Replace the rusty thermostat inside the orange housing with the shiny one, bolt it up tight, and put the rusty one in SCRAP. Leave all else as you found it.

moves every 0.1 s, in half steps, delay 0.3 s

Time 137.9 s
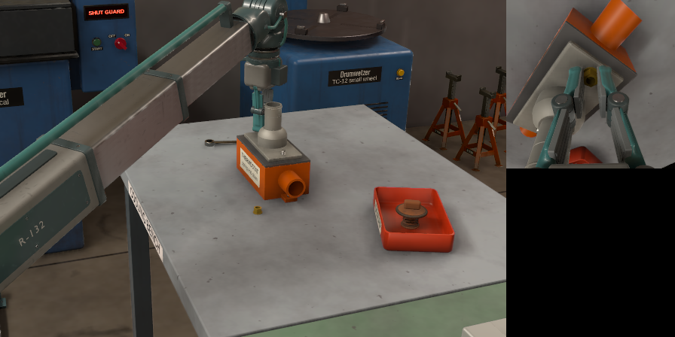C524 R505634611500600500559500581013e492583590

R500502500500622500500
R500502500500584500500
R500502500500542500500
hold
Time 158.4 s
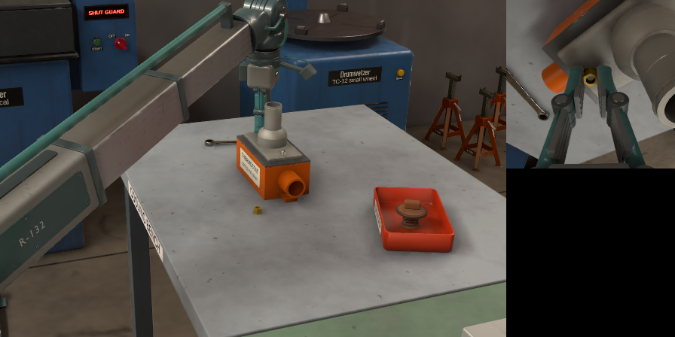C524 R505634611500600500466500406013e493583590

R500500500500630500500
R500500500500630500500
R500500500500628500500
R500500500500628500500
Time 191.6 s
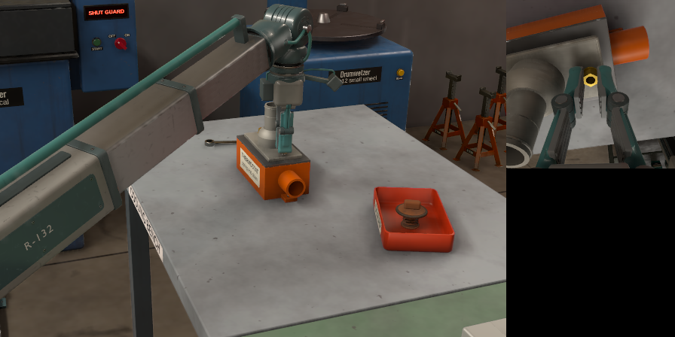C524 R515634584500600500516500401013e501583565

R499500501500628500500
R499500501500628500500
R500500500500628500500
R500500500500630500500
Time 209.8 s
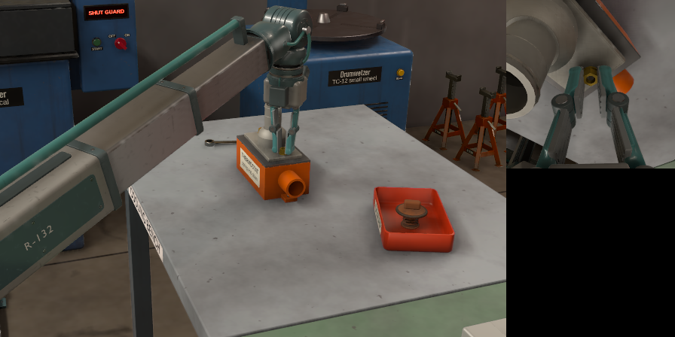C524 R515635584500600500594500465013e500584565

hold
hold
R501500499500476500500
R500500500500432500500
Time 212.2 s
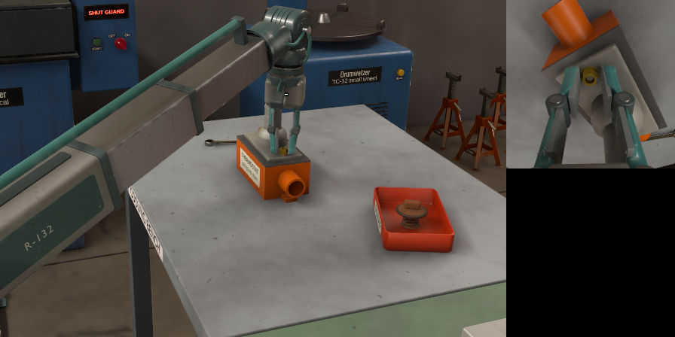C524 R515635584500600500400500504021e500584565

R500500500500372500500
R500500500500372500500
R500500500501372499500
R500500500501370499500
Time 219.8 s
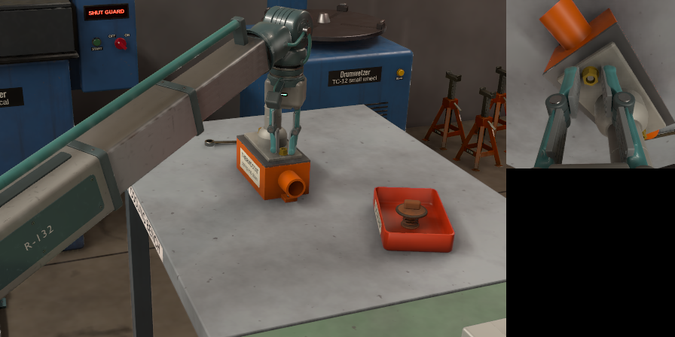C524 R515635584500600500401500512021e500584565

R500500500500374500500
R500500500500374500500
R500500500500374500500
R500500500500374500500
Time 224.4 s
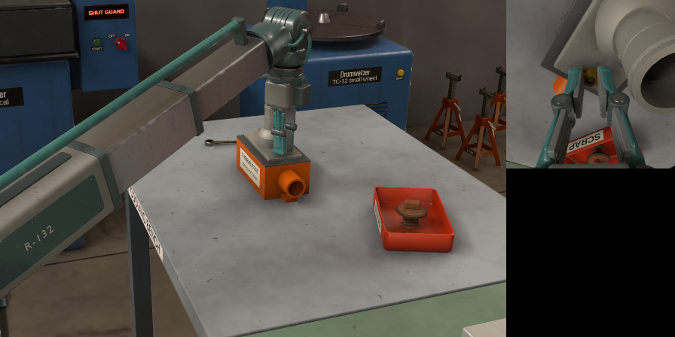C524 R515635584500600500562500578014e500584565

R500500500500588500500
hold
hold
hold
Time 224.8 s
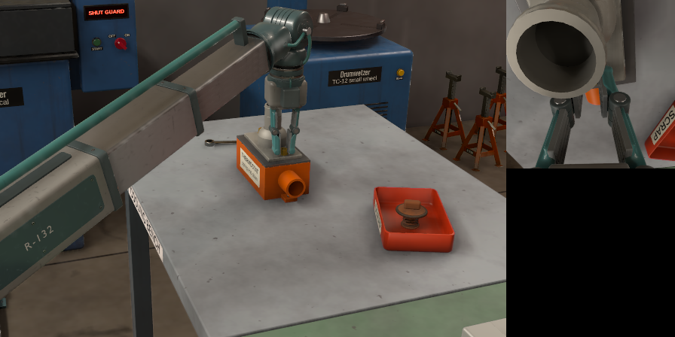C524 R515635584500600500599500510014e500584565

hold
R500500500500502500510
R500500500500502500508
hold
hold
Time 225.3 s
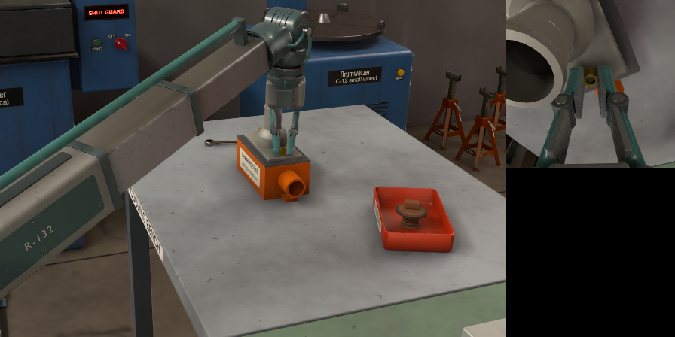C524 R515635584500600500600500492013e500584565

R500500500500480500500
R500500500500442500500
R500500500500410500500
R500500500500394500500
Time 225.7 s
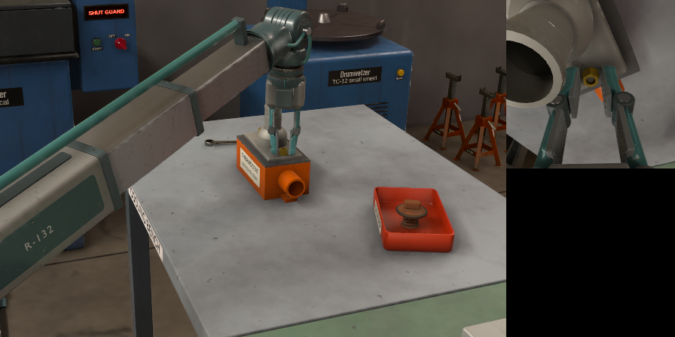C524 R515635584500600500600500491021e500584565

R500500500500390500500
R500500500500388500500
R500500500500408500500
R500500500500446500500
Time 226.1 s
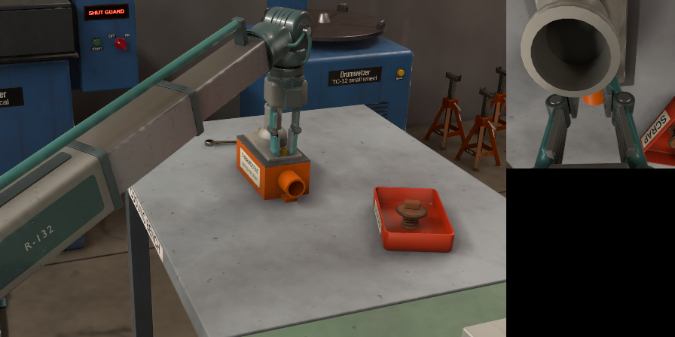C524 R515635584500600500593500536021e500584565

hold
hold
hold
R500500500500500500479
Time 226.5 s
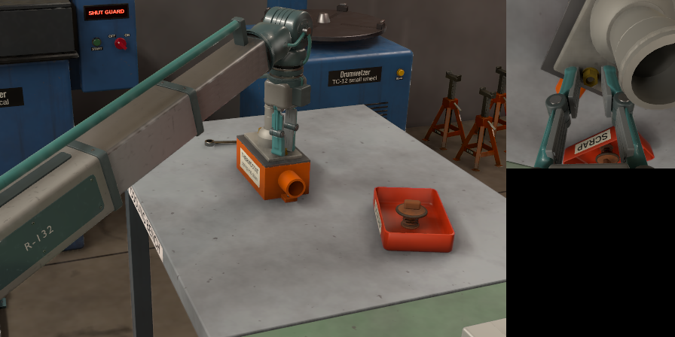C524 R515635584500600500559500581021e500584565

hold
hold
hold
hold
hold
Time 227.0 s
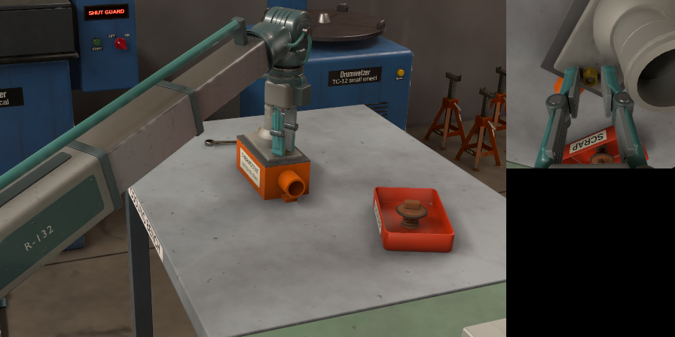C524 R515635584500600500557500582018e500584565

R500500500500504500500
R500500500500520500500
R500500500500538500500
R500500500500552500500
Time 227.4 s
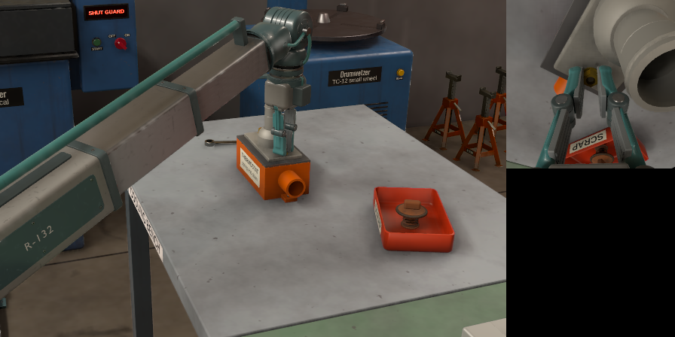C524 R515635584500600500557500582013e500584565

R500500500500554500500
R500500500500540500500
hold
hold
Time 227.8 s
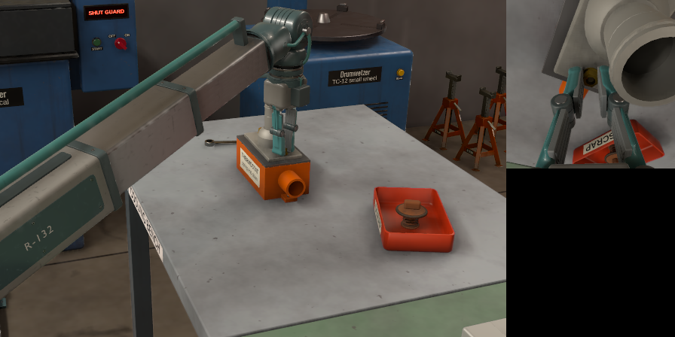C524 R515635584500600500570500571014e500584565

hold
R500500500500502500510
R500500500500502500506
hold
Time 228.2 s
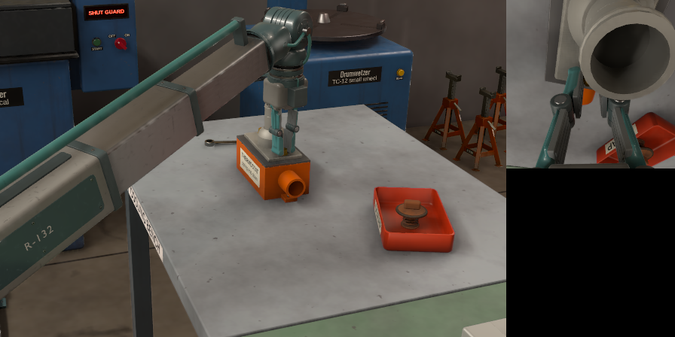C524 R515635584500600500581500559014e500584565

hold
R500500500500498500500
R500500500500478500500
R500500500500456500500
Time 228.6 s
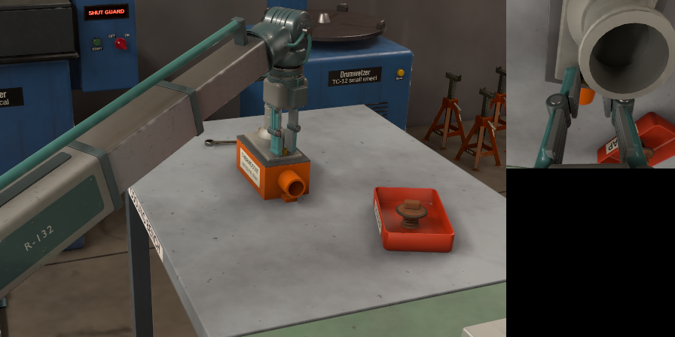C524 R515635584500600500581500558020e500584565

R500500500500440500500
R500500500500438500500
R500500500500456500500
hold
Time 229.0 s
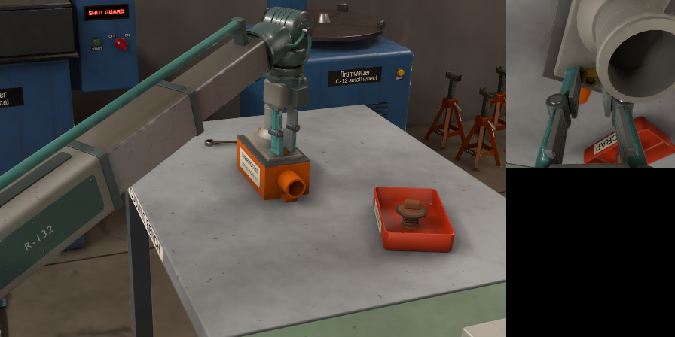C524 R515635584500600500571500571020e500584565

hold
hold
hold
R499464501500496500500
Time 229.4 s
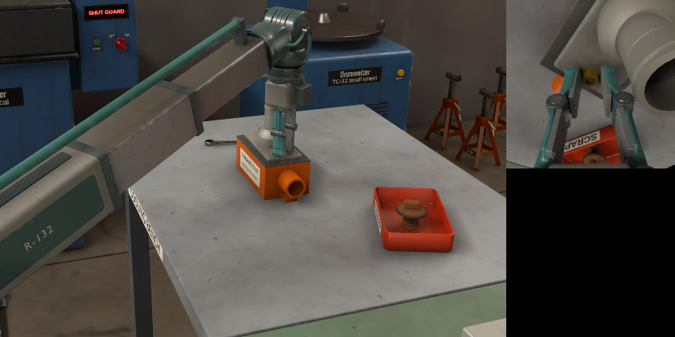C524 R515635584500600500551500586020e500584565

R499428504500492500500
R494392511500488500500
R489380520500484500500
R480378537500482500500
R472386554500480500500
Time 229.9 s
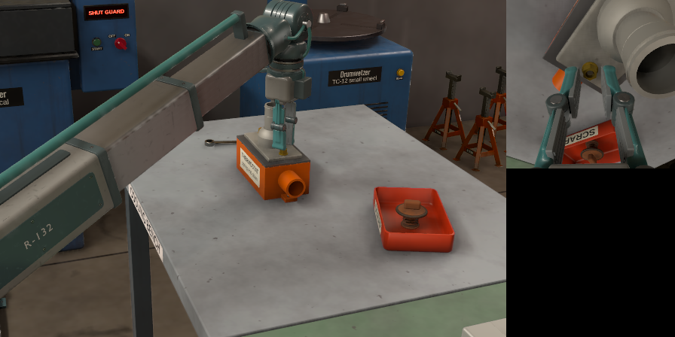C524 R515630584500600500549500587020e500580565

R463402573500480500500
R454420590500480500500
R447444603500480500500
R442468612500480500500
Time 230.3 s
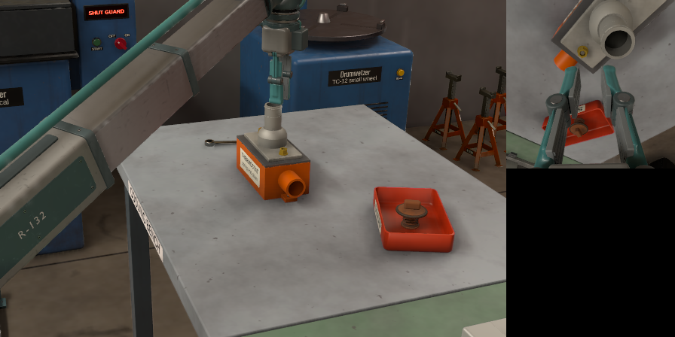C524 R512608590500600500540500592020e498560571

R439496614500480500500
R440518616500480500500
R443540610501480501500
R446556604501480501500
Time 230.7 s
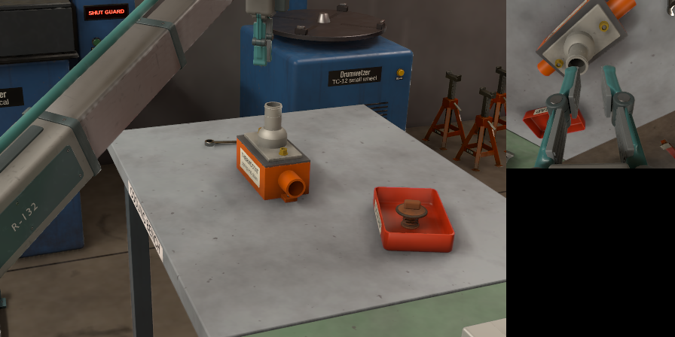C524 R503596608500600500528500596020e491549588

R452574596501480501500
R454588588500480500500
R462602575500480500500
R467610564500480500500
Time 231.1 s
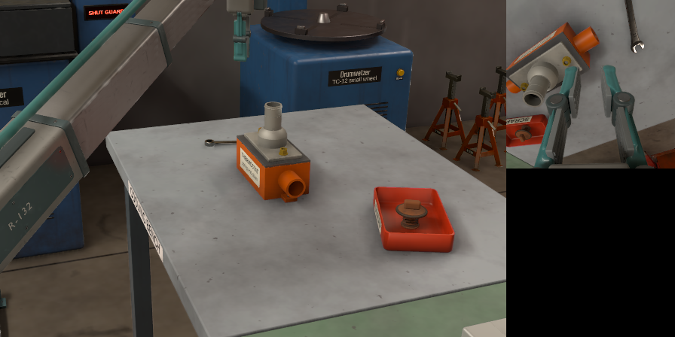C524 R493602628500600500515500599020e482554607

R474620548500480500500
R482622535501480501500
R489614523501482501500
R493596513501484501500
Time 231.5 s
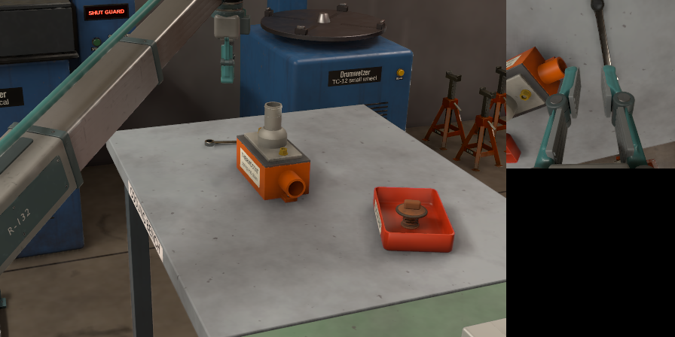C524 R485620643500600499503501600020e476569621

R497562506501490499500
R499528501
hold
hold
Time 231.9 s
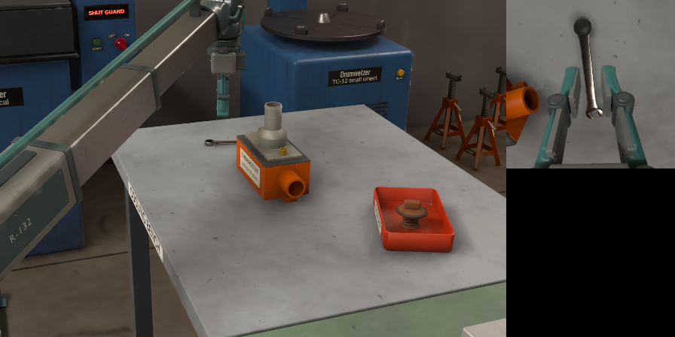C524 R483640648499600500491500600020e474588625

hold
hold
hold
R501498499
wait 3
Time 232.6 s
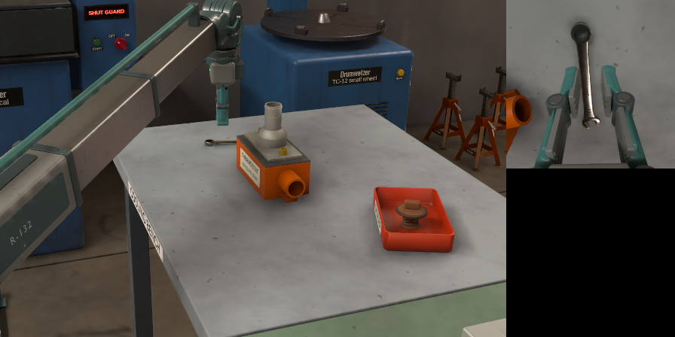C524 R483644648500600500489500599020e473591625

R530504499500498500506
R559510497
R574522497500498500500
R562532500500496500500
R538544502
R517550500
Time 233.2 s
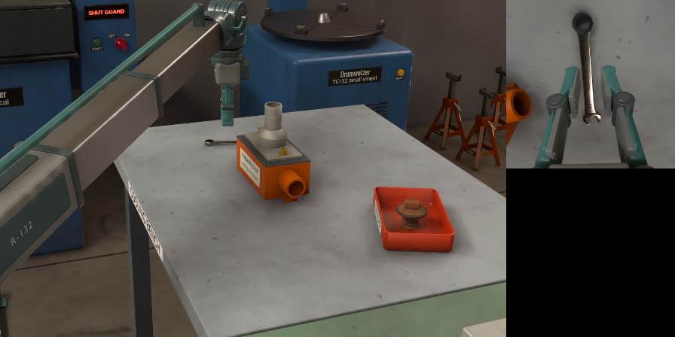C524 R487644647500600500489500599022e478592625

R504546499
R501532499
R500516500
R500508500
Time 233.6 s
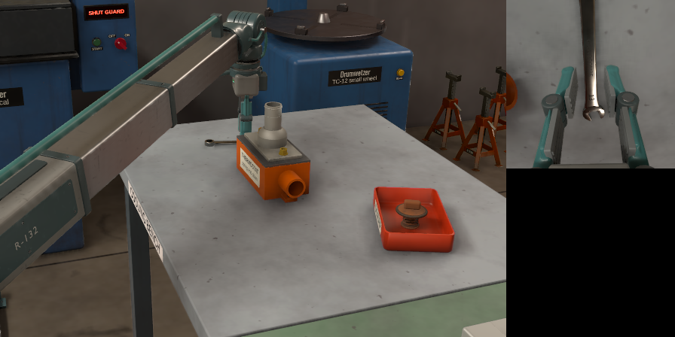C524 R495651647500600500487500599026e485598625

hold
hold
hold
R500500500500500500474
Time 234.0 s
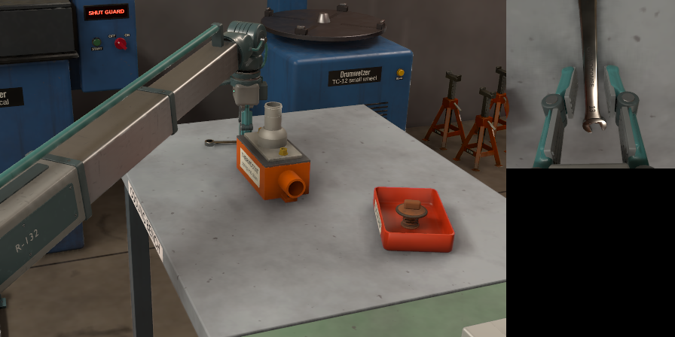C524 R496656647500600500487500599026e485602625

hold
hold
hold
hold
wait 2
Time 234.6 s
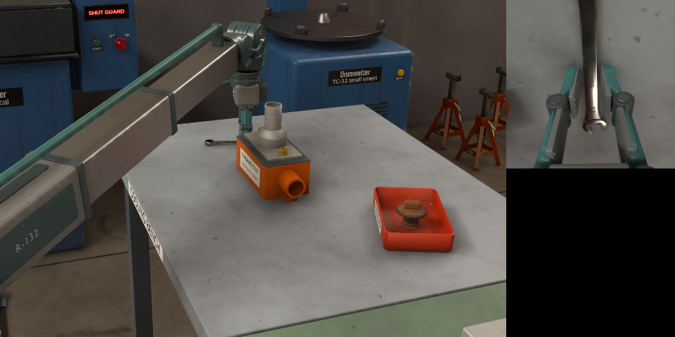C524 R496656647500600500487500599015e485602624

hold
R500482497499496501500
R501452493499490501500
R503420480500482500500
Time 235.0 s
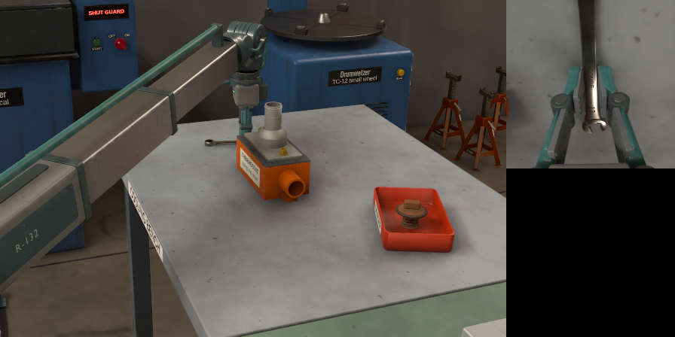C524 R496656647500600500487500599014e485602624

R507400462500476500500
R510396442500470500500
R512400426500468500500
R512408418500468500500
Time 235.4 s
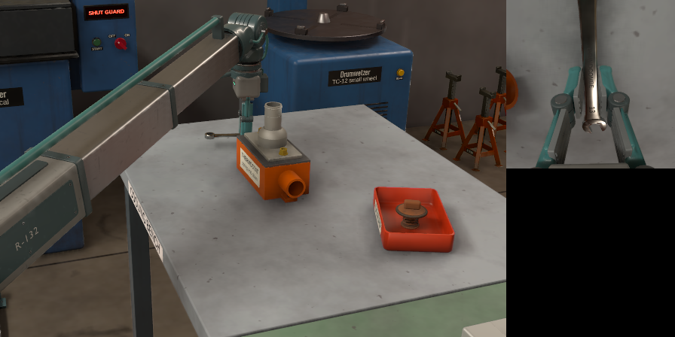C524 R496649646500600500481500598013e486596624

R512414410500468500500
R514422404500470500500
R516430400500470500500
R516434397500468500500
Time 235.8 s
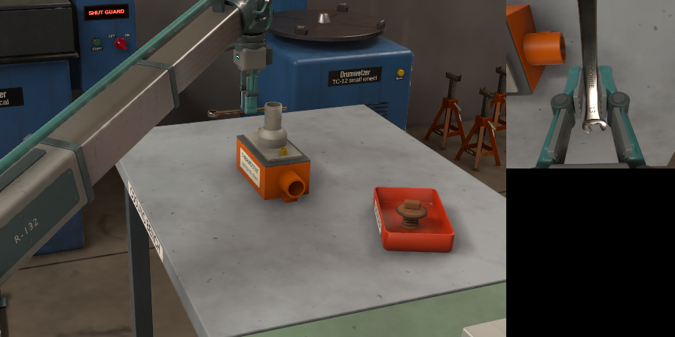C524 R498631634500600500463500593013e487579612

R517440393500468500500
R517448387497468500500
R517456384497470500500
R519464383499468499500
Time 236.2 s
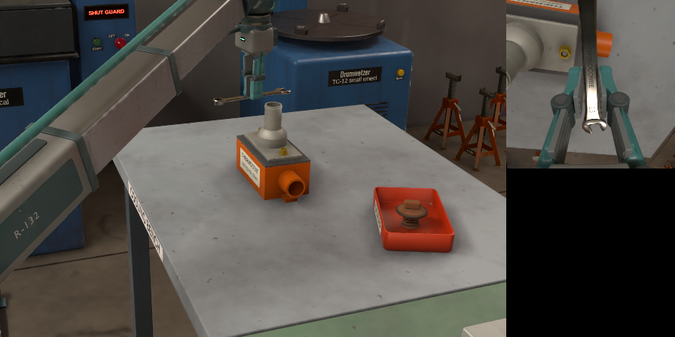C524 R500617616500600501446499584013e489568595

R519474383500468500500
R519488380500468500500
R519506380500470500500
R517528384500470500500
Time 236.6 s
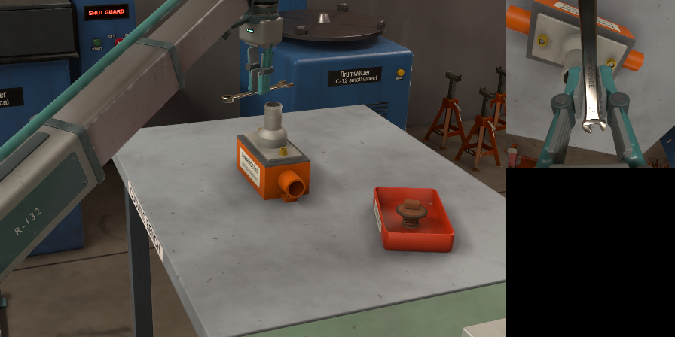C524 R503608595500600500430500571013e491561576

R516554394497470500500
R513578414497468500500
R510600439499468499500
R507604462500472500500
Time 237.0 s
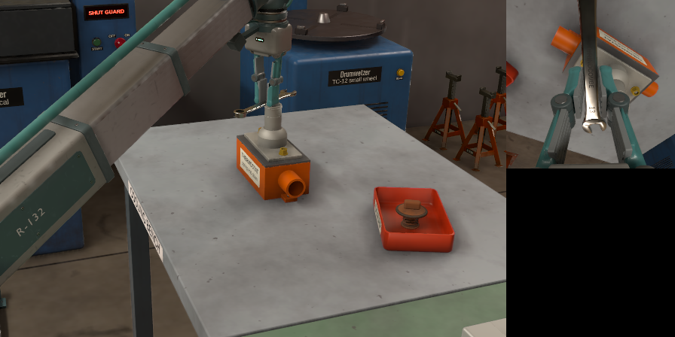C524 R506609574500600501417499556013e493561555

R503598480500478500500
R501572493500486500500
R500540497
hold
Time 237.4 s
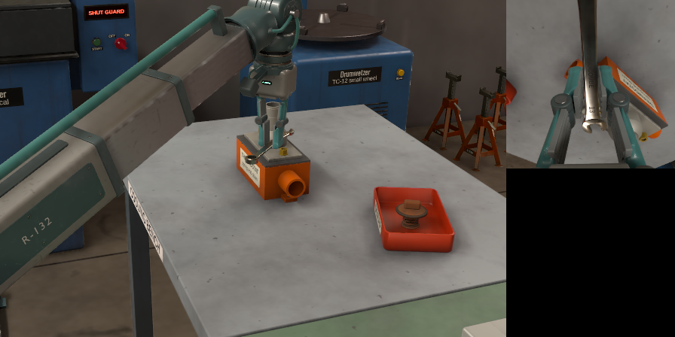C524 R508625561500600500408500539013e493576543

hold
hold
R500500508
R500500514
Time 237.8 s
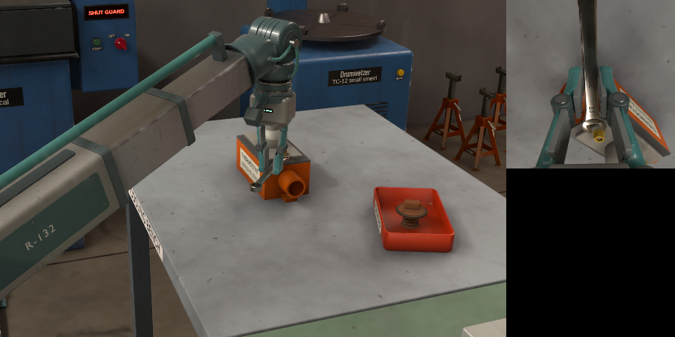C524 R509634560500600500406500533013e493585541

R501500518
R501498516
R500498511
hold
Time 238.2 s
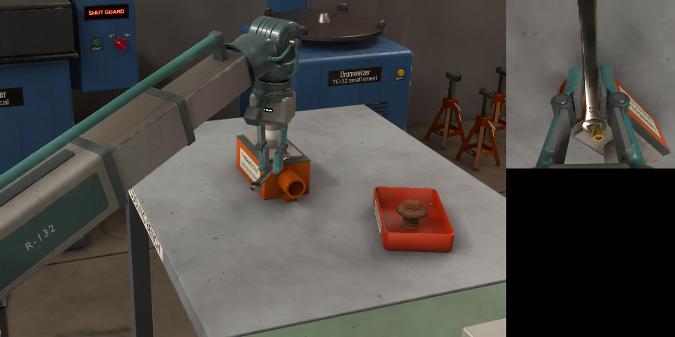C524 R509635561500600500406500533013e493585542

R499500501500498500500
hold
hold
R500500508
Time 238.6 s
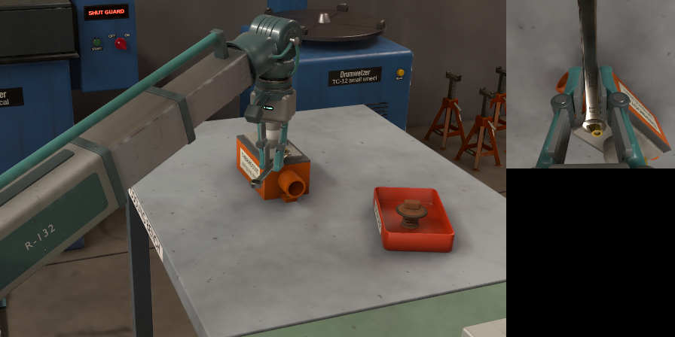C524 R509634563500600500406500533013e494584545

R500500514
R500500514
R497500508500502500500
R490500504500512500500
R483500506500522500500
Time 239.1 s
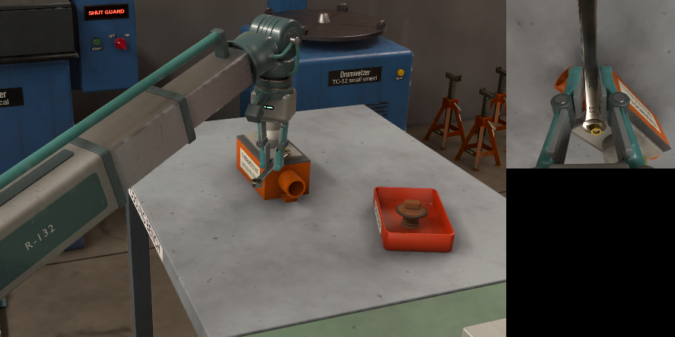C524 R509634564500600500406500533013e494584546

R480500508501530501500
R479498510501532501500
R476498513501534501500
R476498513501536501500
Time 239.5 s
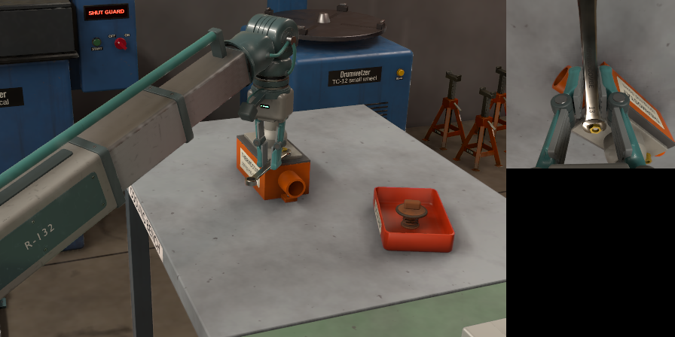C524 R507635566500600500409501541013e492585547

R476498515501536501500
R477498517501536501500
R479498518501536501500
R479498518501536501500
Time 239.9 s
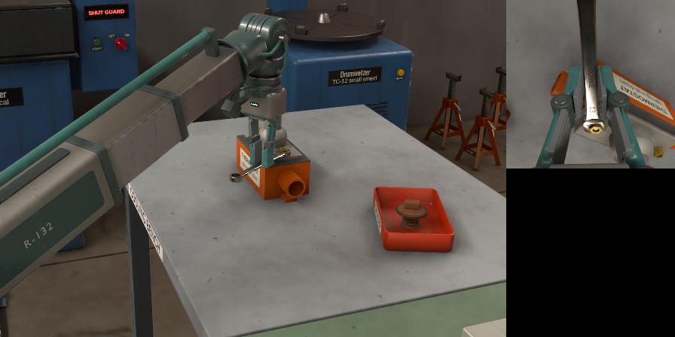C524 R504635567500600500419500559013e489585548

R484498516501526501500
hold
hold
hold
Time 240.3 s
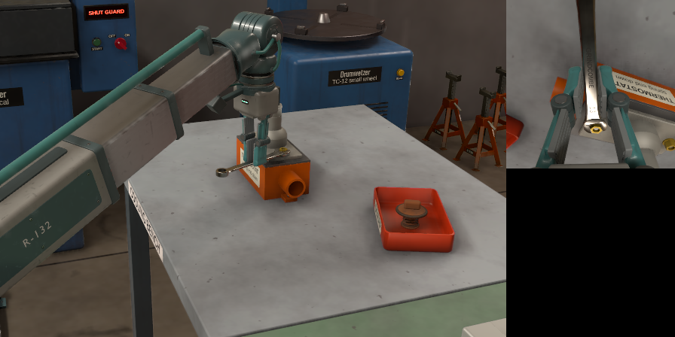C524 R501634570500600500433501574013e487585551

R501500499501492501500
R504500493501482501500
R501500484501480501500
R494498480
R487498476
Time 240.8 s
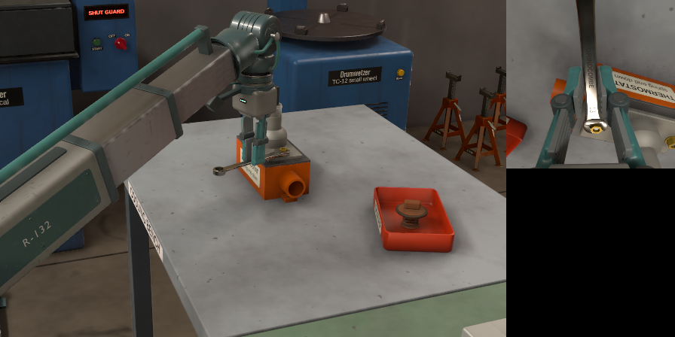C524 R501634570500600499434500575013e486584551

R483494477500498500500
R482466484500500500500
R477432494500504500500
R455408506500508500500
